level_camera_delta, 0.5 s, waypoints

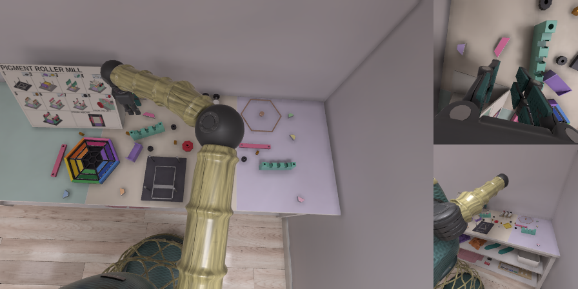R -319 873 497, 0 100 0, 6 0 -100, 32. Base. Camera 1000, 5 93 35, 100 -5 0

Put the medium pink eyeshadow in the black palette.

R537559528500528500500 B500500500
